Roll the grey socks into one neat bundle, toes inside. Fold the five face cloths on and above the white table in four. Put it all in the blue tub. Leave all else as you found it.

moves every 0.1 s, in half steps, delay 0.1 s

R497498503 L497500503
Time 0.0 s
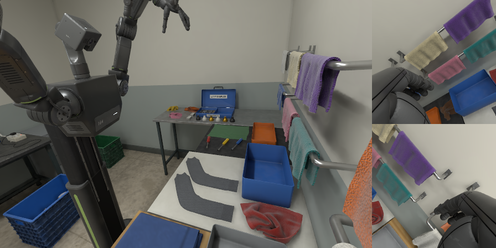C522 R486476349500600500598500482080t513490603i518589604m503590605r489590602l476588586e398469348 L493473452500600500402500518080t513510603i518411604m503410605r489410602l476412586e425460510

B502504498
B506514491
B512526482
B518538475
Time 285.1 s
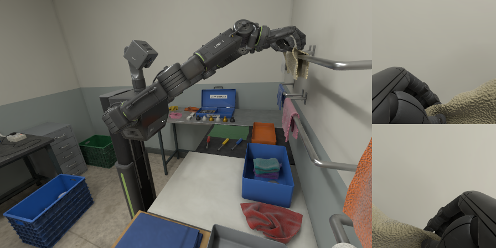C522 R599502416566575495571435471002t513532603i519547606m504547605r489550601l478542592e488518403 L613503453560564453439575525002t513466603i517451605m503451605r489452601l477455592e531524535

R459458509498500494500 L466450511506500513500
R454460512498500494500 L460456513506500513500e484466496
R450466514 L454460514505500511500
R444470515 L449466518505500509500
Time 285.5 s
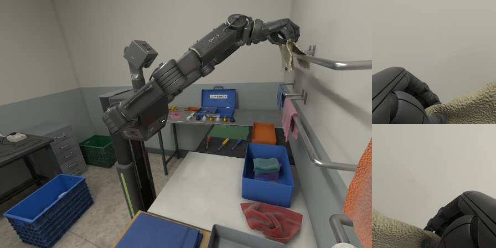C522 R593496418569572494569433472002t513532603i519547606m504547605r489550601l478542592e485515400 L609496455556569455434571527002t513466603i517451605m503451605r489452601l477455592e528519534

R440472516501500502500e472476474 L443472519
R437478519501500504500e470476475 L437476519502500506500
R432482518m500495498 L432482518
R432490516502500506500 L432488516503500505500
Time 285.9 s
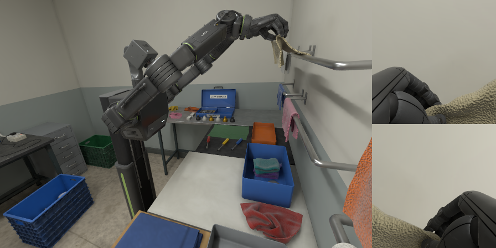C522 R585491421569572494568433472002t513532603i519547606m504547605r489550601l478542592e480511395 L601492458553572456432567528002t513466603i517451605m503452605r489452601l477455592e525516538

R431500512503500505500 L431500512503500505500
R431518504504500507500 L431516504504500507500
R431536498504500507500 L429534498504500507500
R430552492503500510500e464504441 L430552492504500507500e488508534
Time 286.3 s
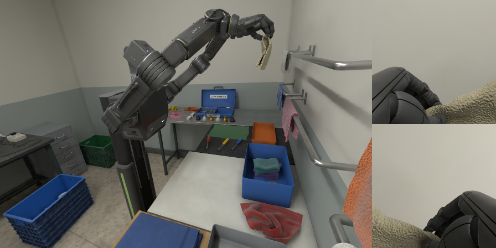C522 R574491423567574495570435471002t513532603i519547606m504547605r489550601l478542592e476508389 L590491461551574457430565529002t513466603i517451605m503452605r489452601l477455592e523515543

R428566488503500510500e453498440 L428566488504500507500
R428576486503500510500e447496440 L430578486505500509500
R431584483505500509500e444496445 L432584485503502510500
R437590482505500511500e451504449 L436588484505502511500
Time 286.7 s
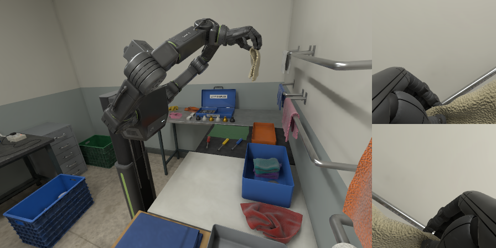C522 R563501422564577496573438470002t513532603i519547606m504547605r489550601l478542592e468508379 L579501460548577458427562530002t513466603i517451605m503452605r489452601l477455592e521517549

R441594483506500513500i498488496e453504457 L441592483506500513500
R445602482506500515500e458506460 L445600482506500515500i500510497
R447608481507500517500e466516459 L448608483506500515500
R449618481507500517500t502516494i499488495m500495498l499499500e476528457 L450616482506500515500
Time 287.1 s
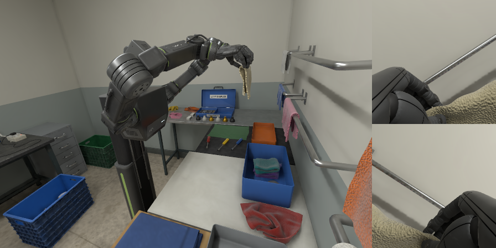C522 R554516420559580498576443468002t513532604i518547606m504546605r489550601l478542592e460509371 L570516457543581460423556531002t513466603i517452605m503452605r489452601l477455592e521520552

R452624482507500517500e482538457 L452622482507500517500i499510496
R454626481507500517500e487544458 L454626481507502517500
R456626481507500517500e490546461 L456628481507502517500i499510496m501505498
R456622483507500517500e493546465 L456622483506500515500
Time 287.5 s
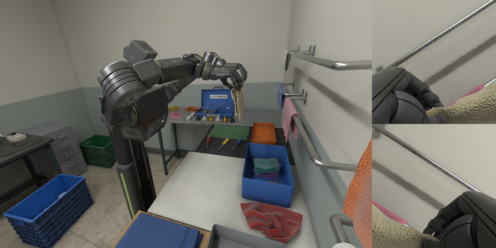C522 R546536417552585501580451466002t512532604i518547606m503546605r489550601l477541592e457514364 L562536454536585463419549533002t513467603i518452605m503452605r489452601l477455592e523524553

R457620485504500515500e493546467 L454618483506500515500
R457614487504500515500e494546471 L455612485506500515500
R457610487506500513500e495548472 L457610487506500515500
R457606487506500513500e493546473 L457606487506500513500
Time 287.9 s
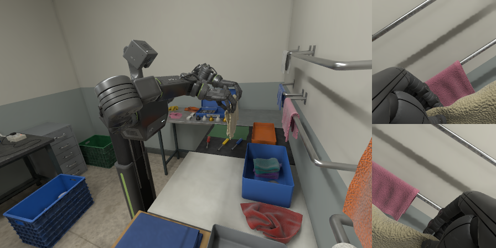C522 R540556414545589504584459465002t512532604i518547606m503546605r489550601l477541592e455521359 L555556451529589466415541534002t513467603i517452605m504452605r489452601l477455592e526529551

R457604487506500513500e493546475 L458604489506500513500
R458602489506500515500e494546477 L458600489506502513500
R460598490506500513500e495546481 L460598490506502513500
R462596491504500514500 L464596491506500513500
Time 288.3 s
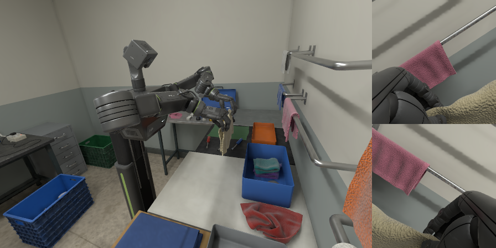C522 R533573412539592507587466464002t512532604i518546606m503546605r489550601l477541592e454529354 L548573449523592468413534536002t513467603i517452605m504452605r489452601l477455592e530533547

R467592492504500514500 L465594493506500513500
R469588494506500513500 L469588494505500511500
R472584495506500513500 L472584495505500511500e517536473
R472580497505500511500 L474580497505500511500e515534471
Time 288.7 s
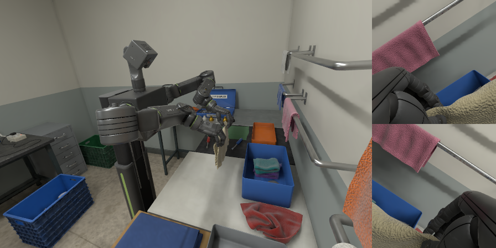C522 R527588410532594509589473463002t512532604i518546606m503546605r489550601l477541592e453536352 L543588448516594471411526537002t513467603i517452605m504452605r489452601l477455592e534540542

R474578497503500510500 L474576497505500511500e514534475
R477574498503500510500 L477574498505500509500e513536478
R479570497503500510500 L479570499503500510500e509536479
R483562498505500509500 L481564499503500510500
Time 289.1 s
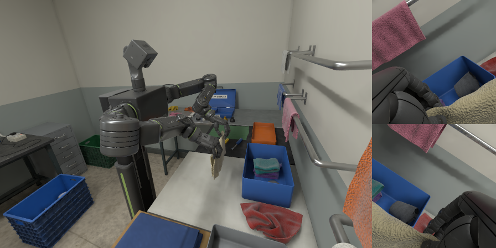C522 R523601410526596512590480462002t512531604i518546606m503546605r489550601l477541592e454543350 L539601447510596474409520537002t513467603i517452605m504452605r489452601l477455592e536545538

R485556500505500509500 L485554500502500508500
R488544501 L488544501503500505500
R490532503502500506500 L490532503503500505500
R494520502 L494520502
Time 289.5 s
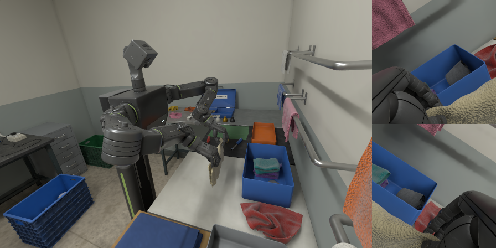C522 R521611410522597514591485462002t512531604i518546606m503546605r489550601l477541592e454548350 L537611447506597475409515537002t513467603i517453605m504452605r489452601l477455592e537551536

L496510501501500502500
hold
hold
hold
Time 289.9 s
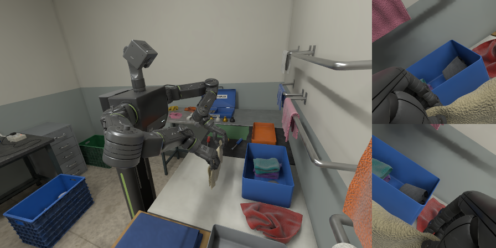C522 R520613410520597514591486462002t512531604i518546606m503546605r489550601l477541592e455550350 L536613447505597476408514537002t513467603i517453605m504452605r489452601l477455592e537552535

hold
hold
R501498502 L499498502
R501498504 L501498504
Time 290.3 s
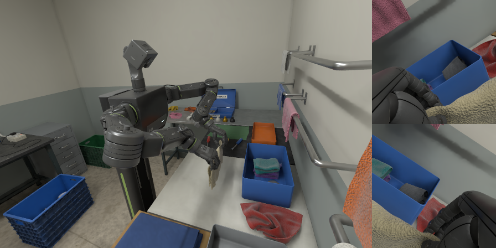C522 R520613410520597514591486462002t512531604i518546606m503546605r489550601l477541592e455550350 L536613447505597476408514537002t513467603i517453605m504452605r489452601l477455592e537552535

hold
R501498502
L499498502
hold
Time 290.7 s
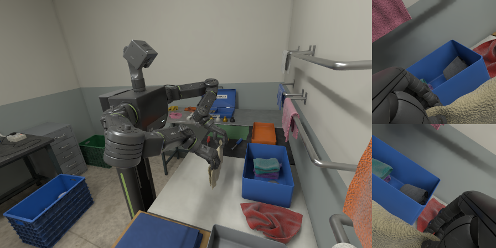C522 R521613410520597514591486462002t512531604i518546606m503546605r489550601l477541592e455550350 L536613448505597476408514537002t513467603i517453605m504452605r489452601l477455592e537552536

hold
hold
hold
hold
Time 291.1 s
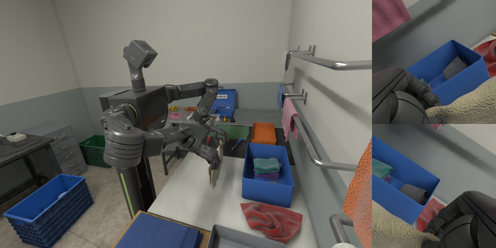C522 R521613410520597514591486462002t512531604i518546606m503546605r489550601l477541592e455549350 L536613448505597476408514537002t513467603i517453605m504452605r489452601l477455592e537552536

R492502502501500502500 L492502502501500502500
R488508503503500505500 L489508505502500506500
R481516505505500509500 L481516507505500511500
R475522507506500515500 L476522511506500515500
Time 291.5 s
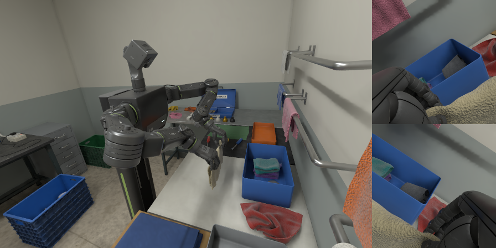C522 R520614410519597515592488462002t512531604i518546606m503546605r489550601l477541592e455550350 L535614448503597476408512537002t513467603i517453605m504452605r489452601l477455592e537552536

R471528508507500519500 L472528512507500519500
R469532506508500521500 L470532512508502521500
R469536506510500520500 L472536512510500522500e501508498
R469538506510500520500t503517493 L472538512510500522500e503508495
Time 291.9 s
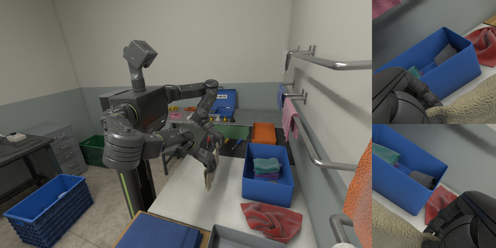C522 R515619411509598519592499461002t512531604i518546606m503546605r489550601l477541592e454551350 L531619450493598480407501538002t513467603i517453605m504452605r489452601l477455592e537554536

R471542508510500520500 L472542510510500520500t502485494e504508491
R473544507508500521500 L473544509507500519500
R477546506507500519500 L477546506507500517500
R485542504506498515500 L485542504506500515500
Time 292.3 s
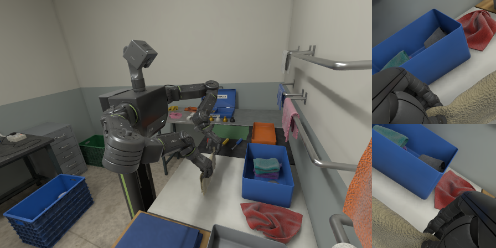C522 R511626412498597524592511462002t512531604i518546606m503546605r489550601l477541592e454553350 L526626451482597485408489538002t513468603i517453605m504453605r489452601l477455592e537555535

R501536498 L502536499
R518528491502500506500 L519528493
R533524485 L536526486
R543522482e522502511 L543522482
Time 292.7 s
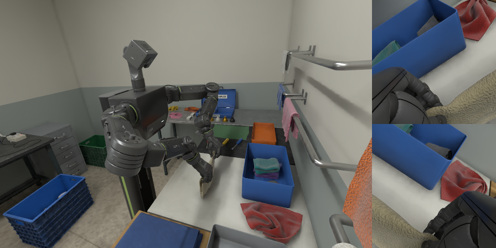C522 R511632412492596526591517462002t512531604i518546606m503546605r489550601l477541592e455556350 L527632451477596487409483537002t513468603i517453605m504453605r489452601l477455592e538559533

R545522484e522504511 L545522482
R545522482499500498500e522506513 L543522482
R541524483499500496500e520510511 L541524485499500498500
R539526483 L540526485499500496500
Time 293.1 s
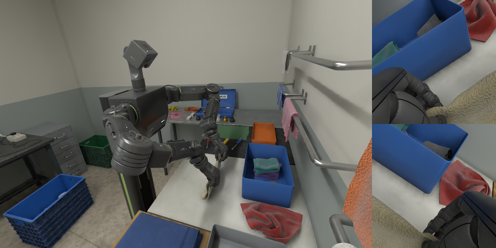C522 R519636409492596526591517462002t512531604i518546606m503546605r489550601l477541592e458556352 L534635448477596487409483537002t513468603i517453605m504453605r489452601l477455592e538560531

R538528486497500497500 L538528486
R538528486495500497500 L538528486500500494500e503512479
R536530486495500495500 L535532484500500494500e503512472
R534534487493500496500 L533534485502500491500
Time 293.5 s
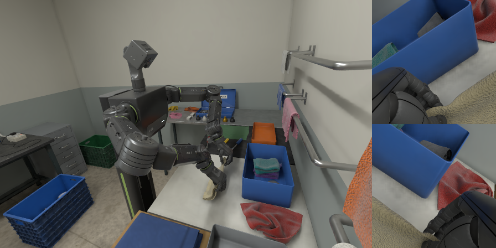C522 R525640406494597524591515462002t512531604i518546606m503546605r489550601l477541592e462559353 L541640445479597487409485538002t513468603i517453605m504453605r489452601l477455592e538562529

R530536488492500494500 L529536486502500491500
R526538489490498494500 L526536489503502489500
R521538492490498492500 L523538492501502487500
R517536493490500492500 L517536493501500487500
